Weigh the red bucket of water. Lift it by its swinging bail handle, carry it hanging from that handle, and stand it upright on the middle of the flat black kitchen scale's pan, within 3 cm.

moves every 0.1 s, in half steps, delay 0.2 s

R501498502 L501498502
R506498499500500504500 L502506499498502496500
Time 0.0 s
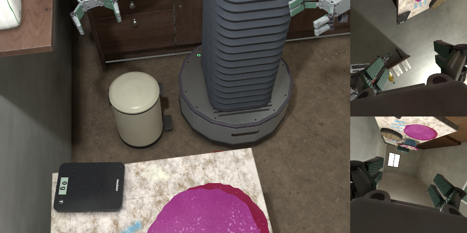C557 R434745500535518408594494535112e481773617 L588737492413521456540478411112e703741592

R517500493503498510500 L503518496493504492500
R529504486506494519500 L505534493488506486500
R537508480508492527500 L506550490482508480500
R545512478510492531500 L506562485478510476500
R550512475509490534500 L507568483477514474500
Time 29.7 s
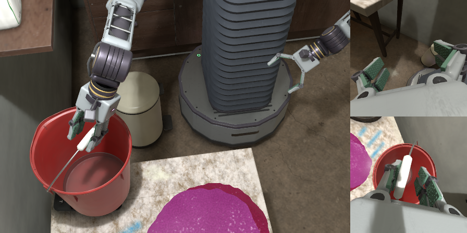C557 R439731390455585473419474553046e471707504 L585819500422557473443456570112e700755582

R551512488509496534500
R555528484506494531512
R549548485501492522500
R537560489495492512500
R523576496492494507500
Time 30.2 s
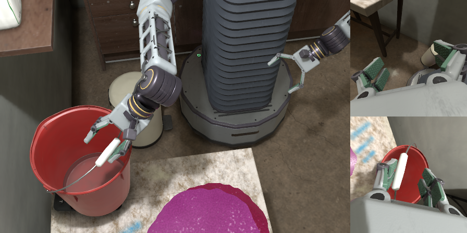C557 R451736385432570478430446546070e490706499 L585819500422557473443456570112e700754582

R513580499493496504500
R505588504
R499590510
R509554516500498500500
R528498521500498500521
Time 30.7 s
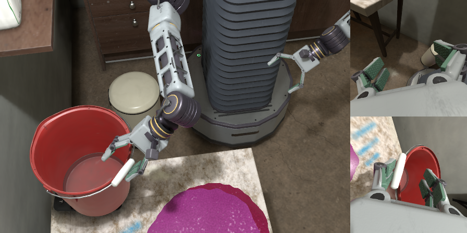C557 R456757383429565473431444546070e490719500 L585819500422557473443456570112e700754582

R547456527
R558440532499500498540e480494502
R565434531499500498528e492486498
R561434528e502482495
R551450522 L501498502
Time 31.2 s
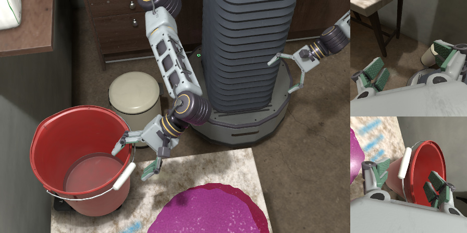C557 R466754388430565471430445545109e481722502 L585819501422557473443456570112e700754582

R534464516
R517478511
hold
hold
hold
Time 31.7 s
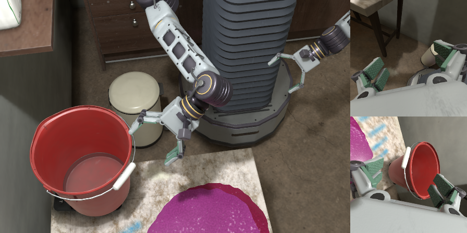C557 R476745392430565472430445545112e480720502 L586819500422557473443456570112e700754582

hold
hold
hold
R500494504
hold
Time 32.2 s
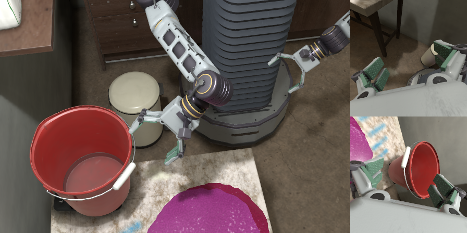C557 R476745391430565472430445545112e481720502 L586819500422557473443456570112e700754582

R500496504
hold
hold
hold
hold
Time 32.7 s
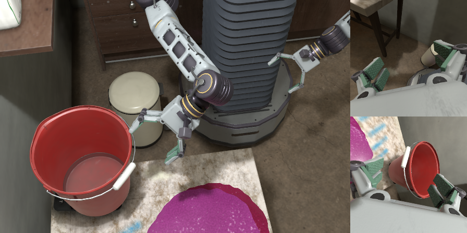C557 R476745392430565472430445545112e480720502 L586819500422557473443456570112e700754582

hold
hold
hold
hold
hold
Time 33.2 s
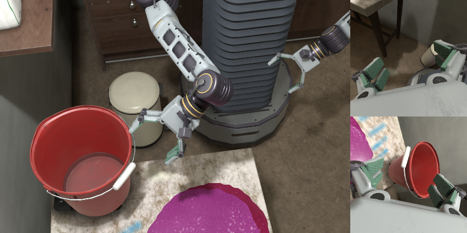C557 R476745392430565472430445545112e480720502 L586819500422557473443456570112e700754582

done
